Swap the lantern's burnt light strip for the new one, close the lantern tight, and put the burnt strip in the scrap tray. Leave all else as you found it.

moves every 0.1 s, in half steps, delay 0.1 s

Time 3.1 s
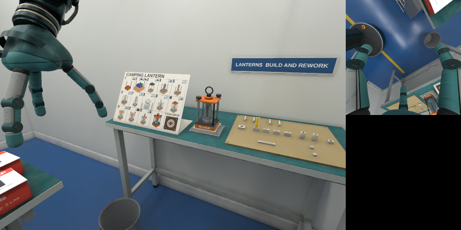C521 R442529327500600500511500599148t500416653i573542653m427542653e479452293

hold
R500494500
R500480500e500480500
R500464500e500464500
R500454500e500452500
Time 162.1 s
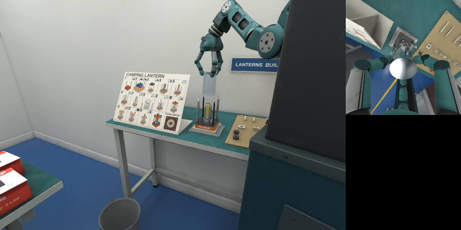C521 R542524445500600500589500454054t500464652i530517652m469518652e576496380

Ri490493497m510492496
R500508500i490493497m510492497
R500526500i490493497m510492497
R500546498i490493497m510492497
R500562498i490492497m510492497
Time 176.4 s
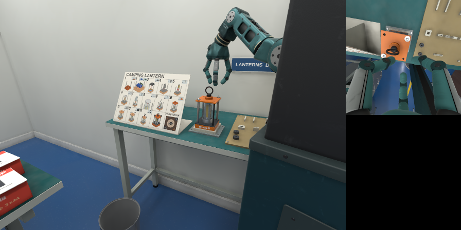C521 R551533433500600500569500428043t500470652i526515652m474515652e582507363

R552538436498476500500
R541558450498480500500
R531578463500482498500
R523592472500484498500
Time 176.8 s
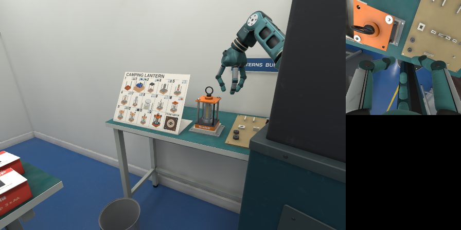C521 R561542421500600500580500440043t500470652i526515652m474515652e588512350

R521598475498484500500
R521598475500484500500
R520598479500486500500
R513596484500490500500
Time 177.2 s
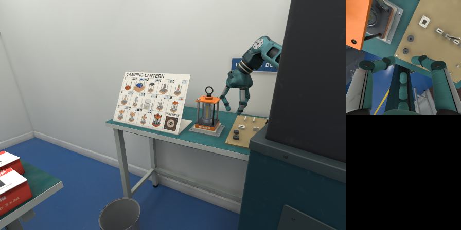C521 R566563415500600500587500450043t500470652i526515652m474515652e591514341

R507580493500494500500
R502560498
R500536500
R500516500
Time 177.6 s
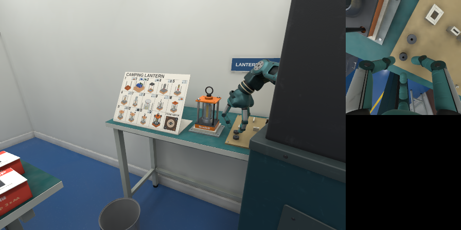C521 R567579414500600499589499454043t500470652i526515652m474515652e591514341

R500504500
R500500500
hold
hold
R500512500
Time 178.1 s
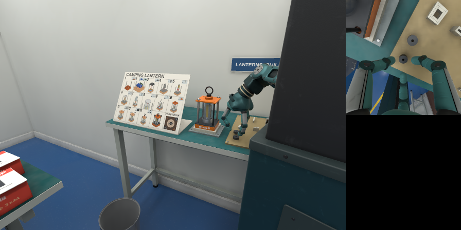C521 R567580414500600500589500454043t500470652i526515652m474515652e591514341

R500526500
R500534502
R500534502
R500524502
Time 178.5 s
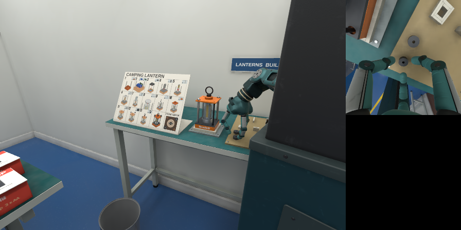C521 R567586414500600500589499454043t500470652i526515652m474515652e591514342

R500512500
hold
hold
R500500500
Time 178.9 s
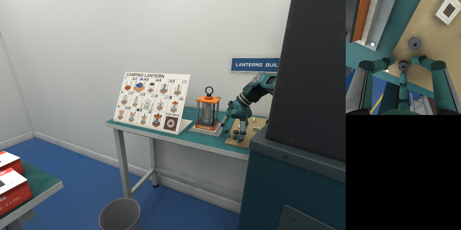C521 R567588414500600500589500454043t500470652i526515652m474515652e591514342

hold
Rt500503500i498499500m502499500
Rt500508500i493496500m507496500
Rt500512500i490494500m510494500
Rt500512500i490494500m510494500
Rt500508500i492496500m508496500
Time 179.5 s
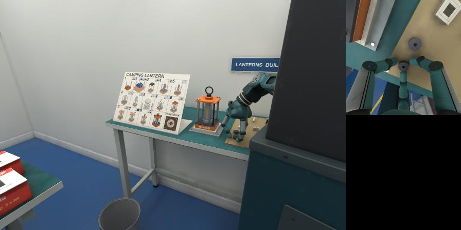C521 R567588414500600500589500454026t500480652i519511653m481511653e591514342

Rt500503498i495497497m505497497
Rt500506496i490494494m510495494
Rt500510494i487492491m513492491
R500498500i488493493m512493493
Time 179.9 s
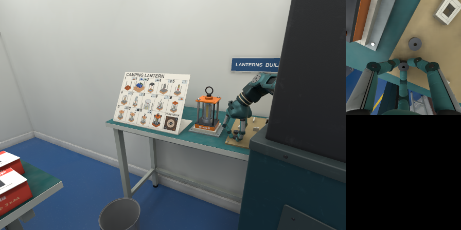C521 R567588414500600500589500454021t500482652i516509652m484510652e591514342

R500490500t500509496
R500476498
R500454498
R500432500
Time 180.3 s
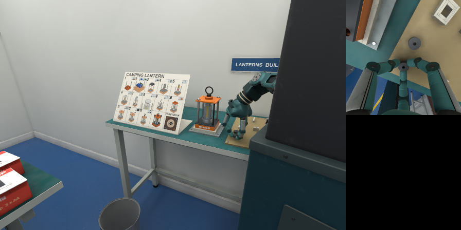C521 R567584414500600500589500454020t500482652i516509652m484509652e591514341

R498414502500496500500
R492404501500492500500
R482406501500484500500
R471416505498478500500
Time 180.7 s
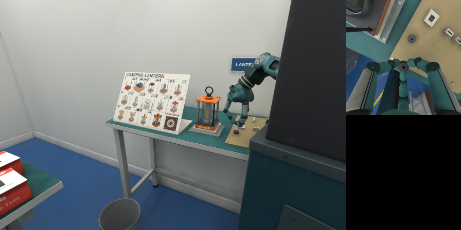C521 R566566414500600501590500457020t500482652i516509652m484509652e591514342

R457438513498472500500
R444458517498466500500
R440468518500464500500
R438470520500464500500
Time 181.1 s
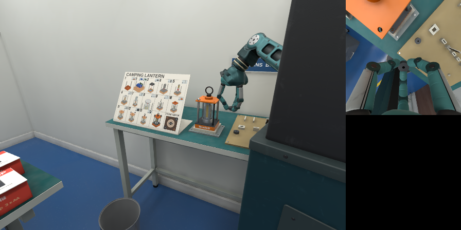C521 R556553416501600500598499479020t500482652i516509652m484509652e587512352

R438470520500462502500
R438468520500462502500
R438468520500464500500
R440470520500464500500
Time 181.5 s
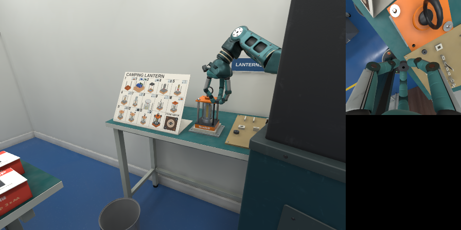C521 R542547421500600500600500506020t500482652i516509652m484509652e580507363

R446472521500464502500
R455478523498464502500
R471486525500464500500
R485492528500464500500
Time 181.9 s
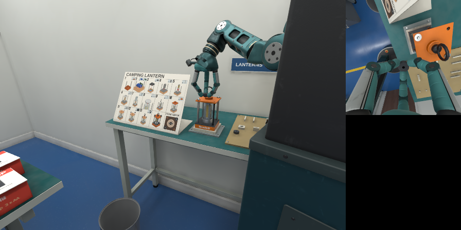C521 R532541425500600500594500533020t500482652i516509652m484509652e573500374

R493496529500464500500
R496498532500464500500
R498500532500464500500
R496500532500464500500
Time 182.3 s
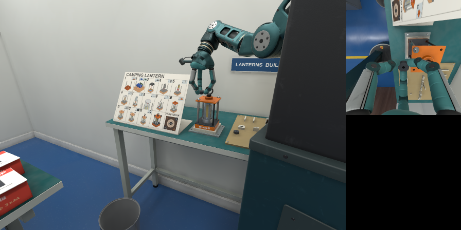C521 R530541432500600500582500557020t500482652i516509652m484509652e569492383

R496500532500464500500
R496500532500464500500
R497498526500470500500
R499498518500478500500
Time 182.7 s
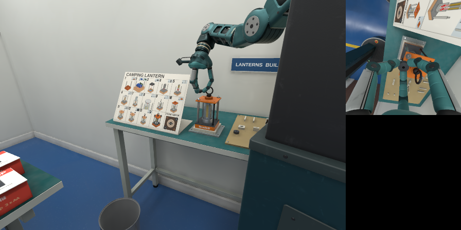C521 R529541439500600500564500577020t500482652i516509652m484509652e566480392

R500500510500486500500
hold
R500500500
hold
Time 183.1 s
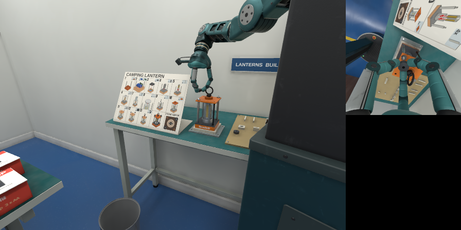C521 R529541441500600500557500582020t500482652i516509652m484509652e565477395

hold
R500514502
R500526502
R500528502
R500522500
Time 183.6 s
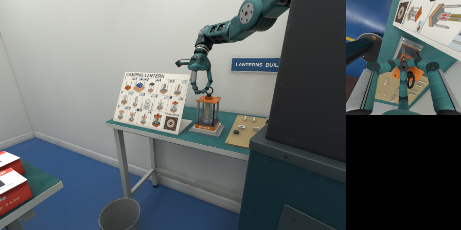C521 R529544441500600500557500582020t500482652i516509652m484509652e564474396

R500516500
R500512500
R500508500
R500506500
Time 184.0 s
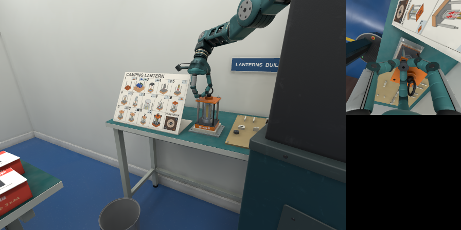C521 R529548441501600500557500582020t500482652i516509652m484509652e564473397

hold
hold
hold
hold
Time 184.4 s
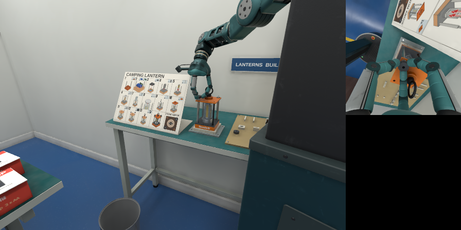C521 R529549441500600500557500582020t500482652i516509652m484509652e564472397

R498500500502532500500
R498500500502564500500
R502500498500580500500
R502500498500584502500
